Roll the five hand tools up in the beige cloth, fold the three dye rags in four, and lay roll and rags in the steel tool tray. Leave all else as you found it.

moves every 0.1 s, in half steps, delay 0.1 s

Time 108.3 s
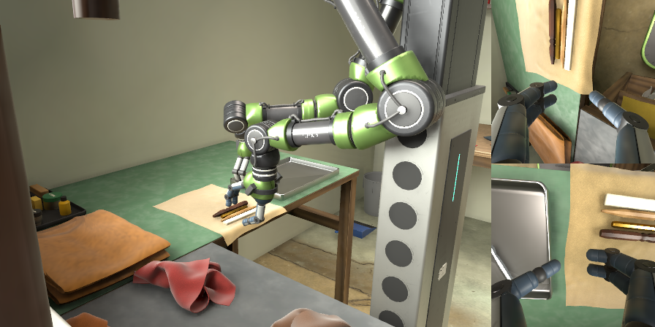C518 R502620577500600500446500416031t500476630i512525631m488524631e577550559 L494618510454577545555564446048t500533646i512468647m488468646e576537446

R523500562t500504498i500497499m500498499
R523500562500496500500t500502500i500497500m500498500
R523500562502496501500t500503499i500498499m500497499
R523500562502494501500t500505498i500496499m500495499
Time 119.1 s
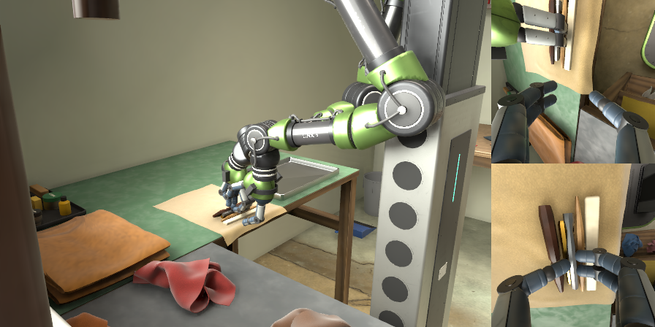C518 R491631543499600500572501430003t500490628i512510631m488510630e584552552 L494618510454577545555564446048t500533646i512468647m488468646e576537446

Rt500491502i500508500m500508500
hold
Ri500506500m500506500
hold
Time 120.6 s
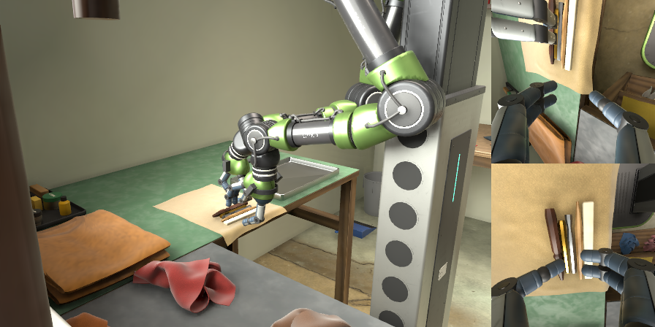C518 R491623543500600500572500430020t500481630i512518631m488518630e586553553 L494618510454577545555564446048t500533646i512468647m488468646e576537446

hold
hold
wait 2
Rt500498502i500502502m500502502
Rt500486511i500514511m500513511
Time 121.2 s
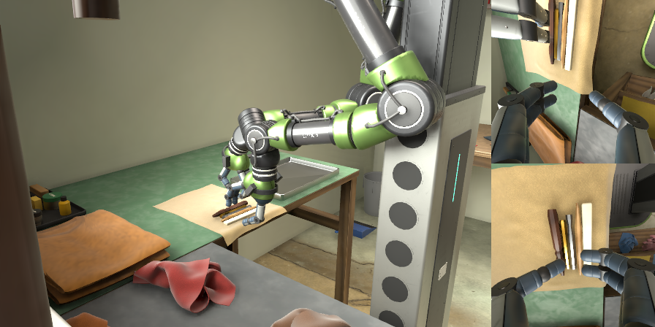C518 R491621543500600500572500430020t500481630i512518631m488518630e587553553 L494618510454577545555564446048t500533646i512468647m488468646e576537446

Rt500465518i500534518m500534518
Rt500453514i500543514m500543514
Rt500460505i500537505m500538505
hold
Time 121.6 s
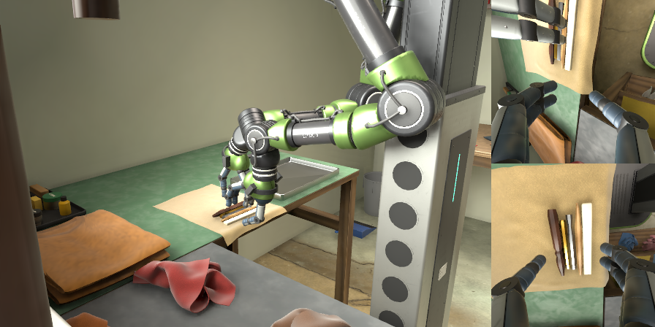C518 R491621543500600500572500430097t500441648i512555649m488555649e587553553 L494618510454577545555564446048t500533646i512468647m488468646e576537446

Rt500490498i500513498m500513498
hold
hold
R507498500502500501500t500508500i500491500m500491500 Lt500501500i500499500m500499500
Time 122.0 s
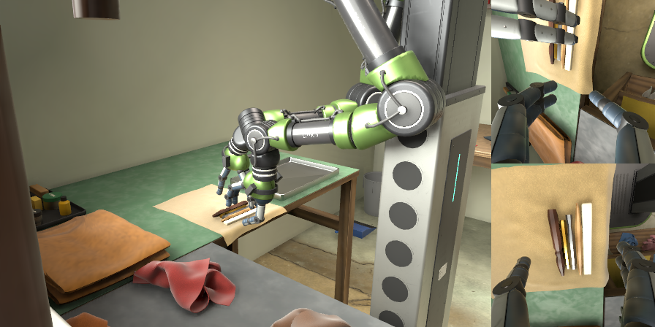C518 R491621543500600500572500430126t500425646i512573647m488573647e587553553 L494618510454577545555564446048t500533646i512468647m488468646e576537446

R512498501505500503500t500512500i500488500m500488500
R523496501509500508500i500490499m500489499 L502500501
R532494503511500512500t500510499i500490499m500490499 L502502501502500501500
R541492504514500515500t500510500i500489500m500489500 L501502503
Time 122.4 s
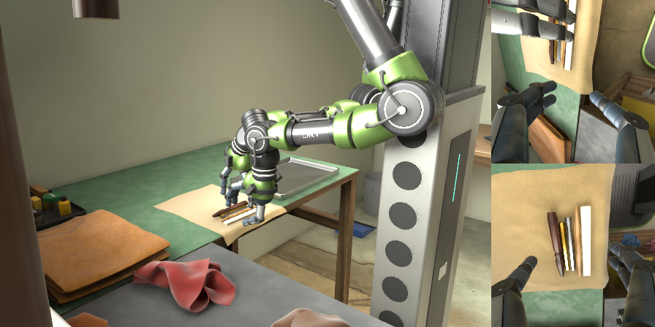C518 R493620543498600503572504430107t500437646i512561647m488561647e589553553 L494618510454577545555564446049t500534646i512468647m488467646e576537446

R544492506516500516500t500511500i500488500m500488500 L502502504
R544492506518500517500t500511500i500488500m500487500 L502502504502500501500
R544492506516500519500t500511500i500489500m500488500 L501504503
R545492505516500519500t500511500i500488500m500488500 L499504502501500503500
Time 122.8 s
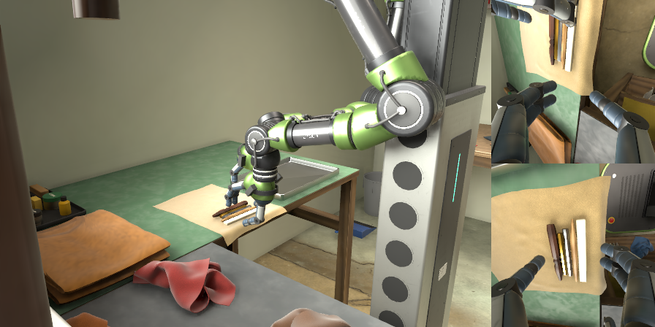C518 R500619544488599512571516431079t500450646i512547647m488546646e598555555 L494618510454576545554565447049t500534646i512467647m488467646e576537445

R545492505516500519500t500511500i500488500m500489500 L499504502501500503500
R545492505518500517500t500511500i500495500m500495500 L501502503
R544492506516500516500t500505500i500495500m500495500 L501504503503500502500
R544492506516500516500t500501500i500499500m500499500
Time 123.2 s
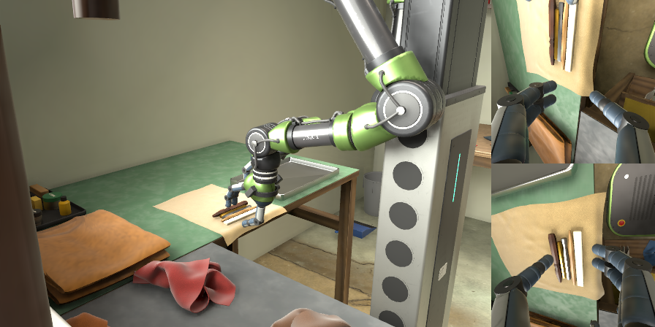C518 R507618545478595521568530434056t500463646i512536647m488536647e607556558 L494619510453575546554566447049t500534646i512467647m488467646e576537445

R543496505516500516500t500503499i500496500m500496500 L501504503
R538502502518502517500t500502500i500498500m500498500 L499506504502498501500
R532508500518502517500t500504499i500497499m500498499 L499508504
R526514498516500519500t500501500i500499500m500499500 L498510506502500504500
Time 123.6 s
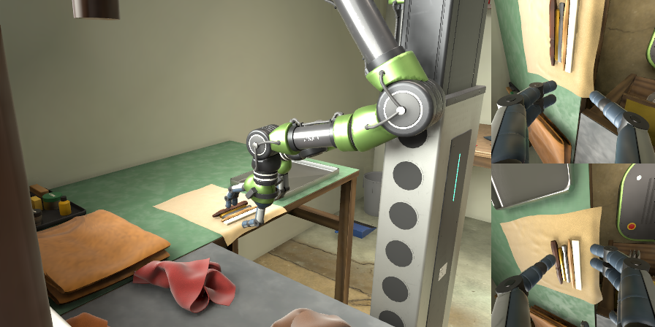C518 R514617546470591530565543437050t500465646i512533647m488533647e613555562 L494620511452574547553567448049t500534646i512467647m488467646e576537445

R521516495515500517500m500501500 L498512506
R521518495516500516500 L498512506502500504500
R519518494518500517500 L497512505503500502500
R518518495518500517500 L497512505503500502500
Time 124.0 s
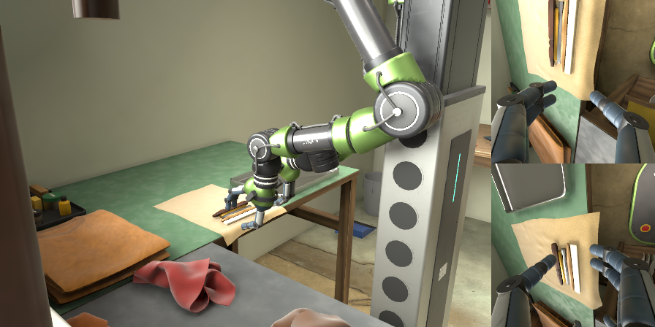C518 R517619545461584538560554441049t500466645i512533647m488533646e614555563 L493622512451573547552568449049t500534646i512467647m488467646e574538444

R518520495516500519500 L498514506503500502500
R518520495516500516500 L499514504
R516522494516500516500 L499516504503500502500
R512524496511500512500 L499520504
